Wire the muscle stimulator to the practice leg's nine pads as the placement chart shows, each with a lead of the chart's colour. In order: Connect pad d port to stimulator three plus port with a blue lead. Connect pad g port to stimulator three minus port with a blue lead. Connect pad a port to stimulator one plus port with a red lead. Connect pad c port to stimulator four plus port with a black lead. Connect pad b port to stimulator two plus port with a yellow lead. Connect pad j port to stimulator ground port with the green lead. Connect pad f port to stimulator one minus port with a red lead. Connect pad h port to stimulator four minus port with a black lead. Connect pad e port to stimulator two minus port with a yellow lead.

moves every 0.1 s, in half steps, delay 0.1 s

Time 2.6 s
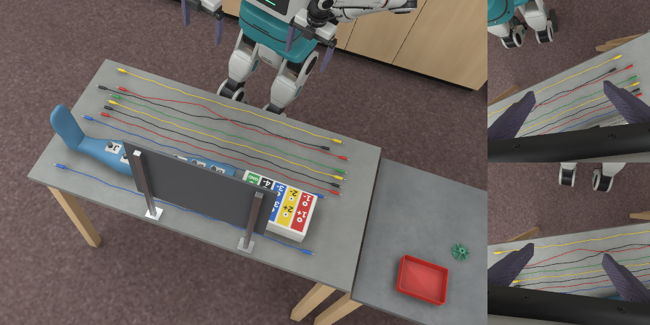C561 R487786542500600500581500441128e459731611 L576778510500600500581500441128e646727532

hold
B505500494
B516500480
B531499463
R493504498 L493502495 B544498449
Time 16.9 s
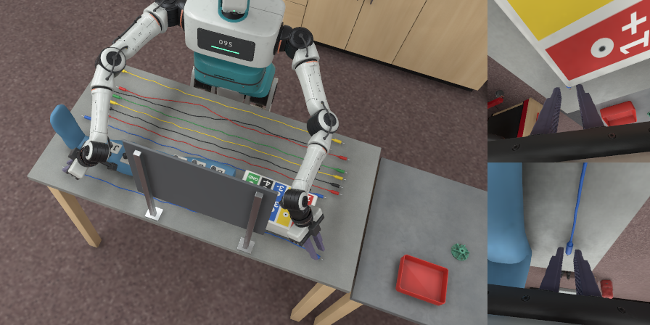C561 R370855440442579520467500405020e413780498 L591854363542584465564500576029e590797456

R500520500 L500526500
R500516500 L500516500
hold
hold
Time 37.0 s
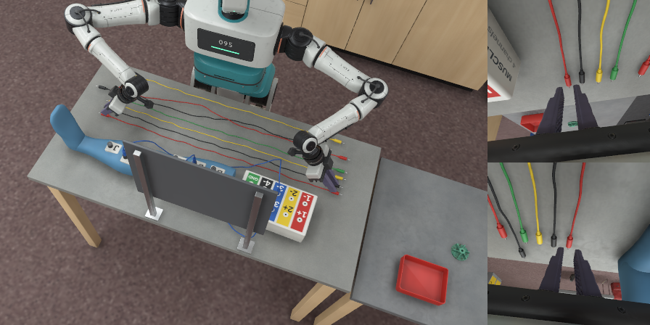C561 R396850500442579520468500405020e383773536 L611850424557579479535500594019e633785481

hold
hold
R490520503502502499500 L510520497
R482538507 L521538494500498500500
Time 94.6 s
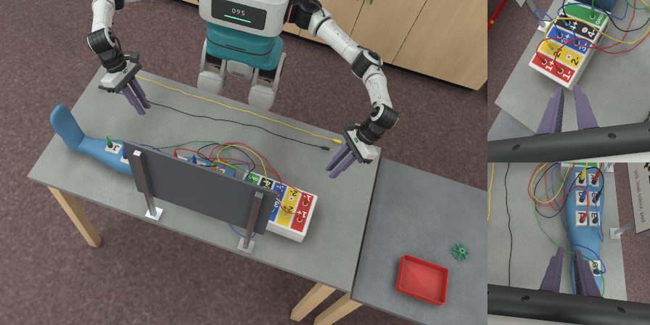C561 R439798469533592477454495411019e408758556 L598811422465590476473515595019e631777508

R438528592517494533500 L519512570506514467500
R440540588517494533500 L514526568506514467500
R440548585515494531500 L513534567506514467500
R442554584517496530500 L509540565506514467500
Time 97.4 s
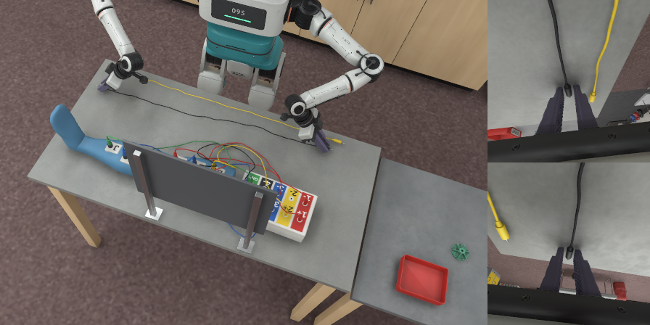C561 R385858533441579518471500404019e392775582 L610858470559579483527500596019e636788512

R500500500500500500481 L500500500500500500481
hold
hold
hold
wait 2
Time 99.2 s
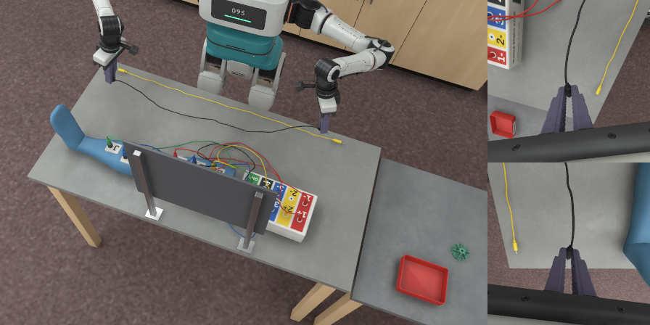C561 R404820513485599498457492410011e393763585 L594811461514598483495518598011e639772515

R530440429482508471500 L436440447491484533500
R529444425483508473500 L429460442491484533500
R528454420484508471500 L427486439491486533500
R526466414482508471500 L427510436491486533500
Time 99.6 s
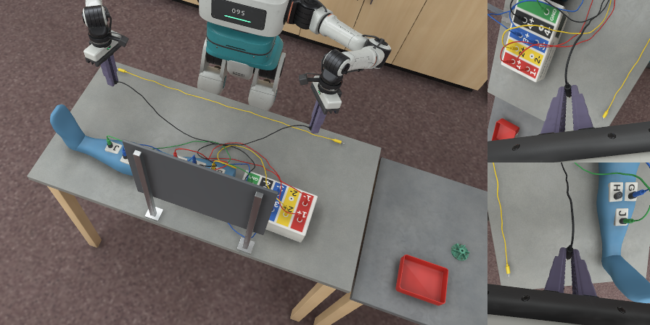C561 R411806497506599486449491414011e396760578 L580797450492597478478520595011e633767510

R523482411482508471500 L431532438491484533500
R520500411483506473500 L435546442491484533500
R520518414483508473500 L440558446489484534500
R524536419482508471500 L444564448489484534500
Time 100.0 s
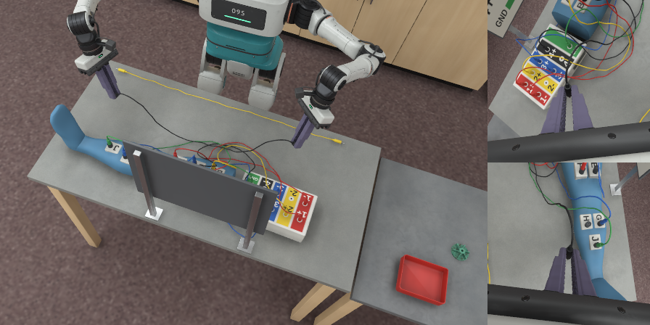C561 R417802476529592472442493419011e400762566 L563804435469590470460517590011e630774507

R524550426480508472500e500538482 L447568451491484533500
R526558434482508471500 L449572451491484533500
R530562442482508471500 L454574453491484533500
R532564448482508471500 L456574456491484533500
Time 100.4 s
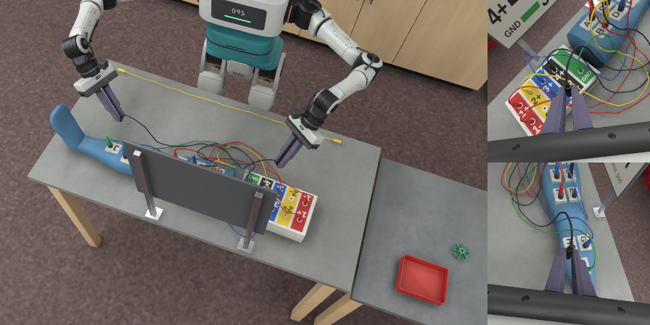C561 R422811462544581460437495422011e401769563 L553816425454580461448511584011e630782507

R530558460483508473500 L461566462491484533500
R524546473485508476500 L470552470491486530500
R516528485489506483500 L483532483494490521500
L493514495496494508500
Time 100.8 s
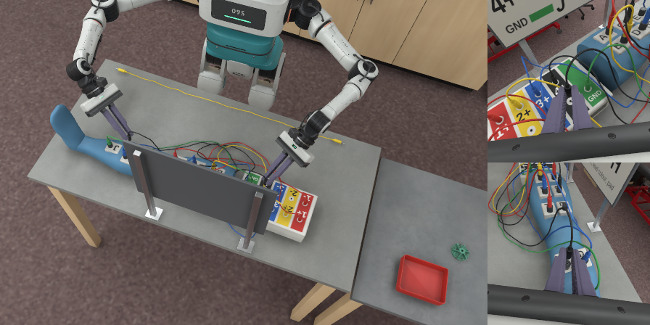C561 R428823452556565448432499427011e400781562 L544830416442565451437501577011e631792508

R500502500499500498500 L500504500498498501500
L501502502
hold
hold
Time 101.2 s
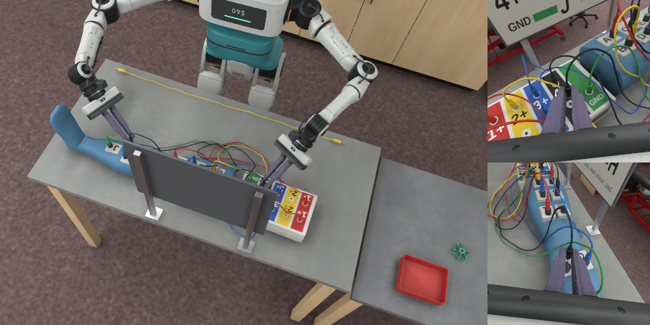C561 R429825452557562446431500427011e400783563 L543832416441562448435500576011e631793509

hold
R500502500 L500502500
hold
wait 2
R495502504 L505502503498500501500
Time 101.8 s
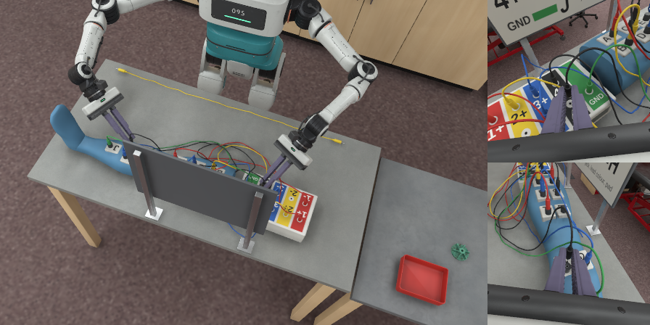C561 R429825452557562446431500427011e400783563 L543832416441562449435500576011e631793509

R491502508499500498500 L511502507
R491504508 L511504507500500503500
R494506505 L505506503500500503500
R497512503 L503514500
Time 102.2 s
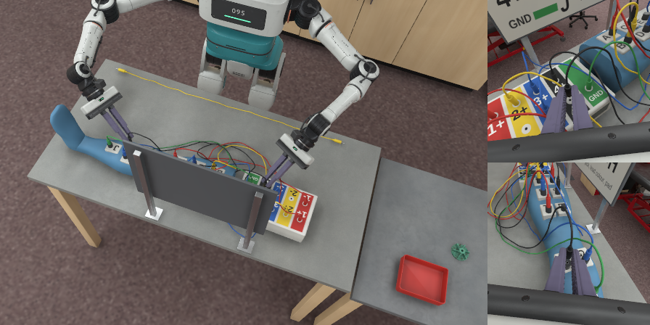C561 R427826453558561446431500427011e399784564 L545833417440560448435500576011e633794510

R498520501 L501520502
R498532501 L501532502
R498540501501500502500 L501540502
R500542500 L500544500503500497500
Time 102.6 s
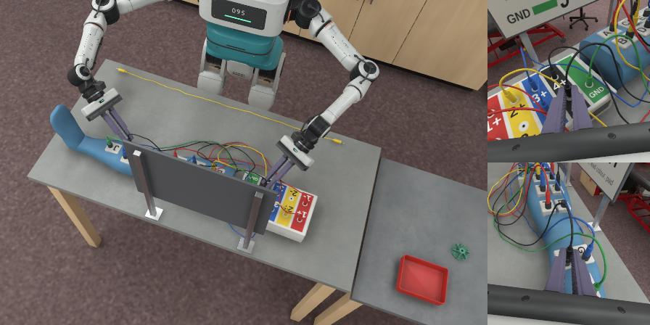C561 R427830453558560445431499427011e399786564 L545837417439559447434500576011e633796511

R500538500 L500540500
R500522500 L500524500
R500500500507500502500 L500508500505502496500
R500498500504500502500 L500504500
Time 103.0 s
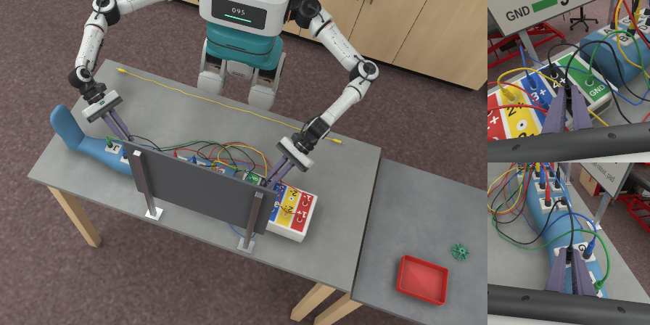C561 R427831453558561445431500428011e399787564 L545837417439559447435500576011e633796511

hold
hold
R500500500 L500484500
R500502500 L501468502
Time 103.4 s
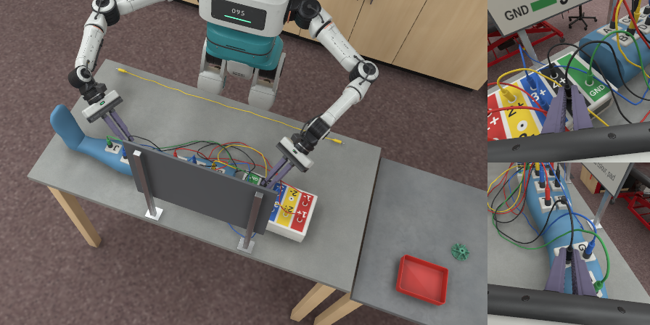C561 R427831453557561445431500427011e399787564 L545837417439560448435500576011e633796511

L501472502
L498496501
L487510500
L476506502
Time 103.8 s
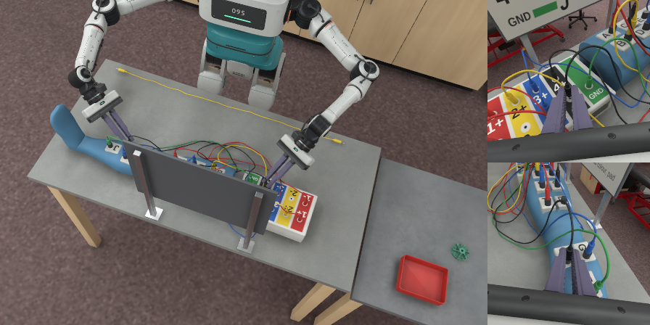C561 R427831453557561445431500428011e399787564 L544834417439560448435500576011e633795510

L470502501
L468500503
L481494502
L496488501
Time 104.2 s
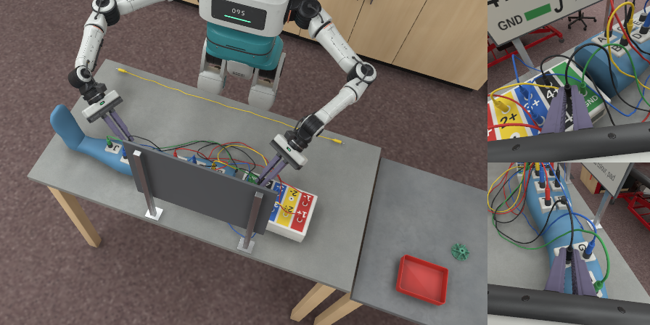C561 R427831453557561445431500427011e399787564 L539834418439560448435500576011e630795509

L517486499
L530488496
L523494494
L508502491
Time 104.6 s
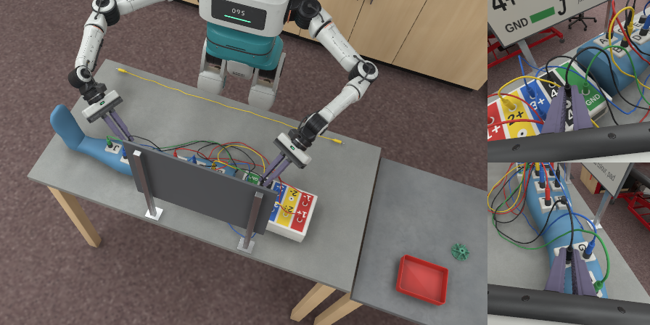C561 R427831453557561445431500428011e399787564 L543832417439560448435500576011e632794510

L499504493
hold
hold
hold
L507500502
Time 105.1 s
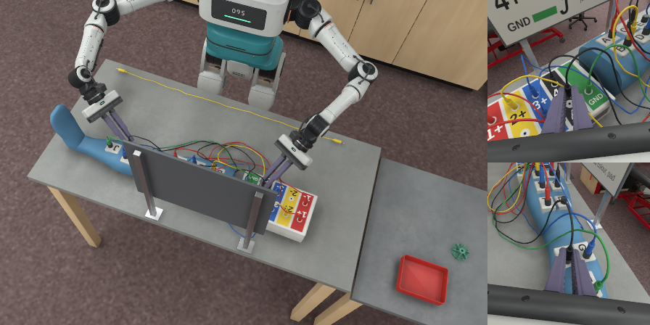C561 R427831453557561445431500428011e399787564 L543832416439560448435500576011e632794509

L511502504498500501500
L509504505
L505508503498500501500
L504514502
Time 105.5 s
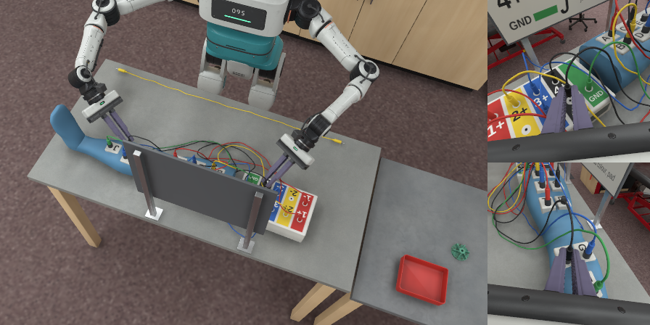C561 R427831453557561445431500428011e399787564 L545833417439559448435500576011e633795511

L503520500
L500532500
L500540500502500499500
L501544502
